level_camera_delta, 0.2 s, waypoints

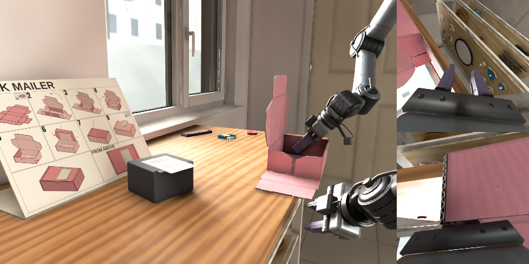R 340 262 1034, -58 75 32, -44 4 -90, 14. L 258 323 641, -25 54 80, -30 75 -59, 39. Base. Camera 1034, 0 20 98, 100 0 0

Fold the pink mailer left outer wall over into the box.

R500503501503500500495 L492508525499500500500 B500500500
